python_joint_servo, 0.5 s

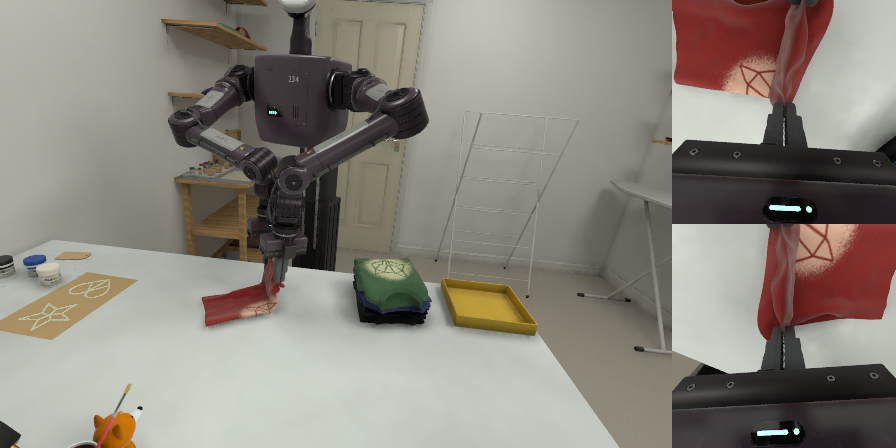R joints 63 -2 -100 83 -73 -32 115, 350 102 98, 11 5 -99, 84 -55 6, 2. L joints 81 47 -116 102 -53 -9 19, 417 193 100, 1 -11 -99, -84 54 -6, 2. Torso joints 826. Base. Camera 1079 661 548, -85 -40 -34, -45 89 7
right.servo_j([1.105, -0.027, -1.749, 1.454, -1.273, -0.552, 2.011])
right.gripper.move(0.002)
left.servo_j([1.406, 0.813, -2.030, 1.773, -0.930, -0.165, 0.333])
left.gripper.move(0.002)
torso.move(0.826)
base.move(0.000, 0.000, 0.000)

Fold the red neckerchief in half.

right.servo_j([1.136, 0.069, -1.699, 1.474, -1.260, -0.474, 1.921])
right.gripper.move(0.000)
left.servo_j([1.442, 0.675, -2.013, 1.647, -1.007, -0.066, 0.381])
left.gripper.move(0.005)
torso.move(0.825)
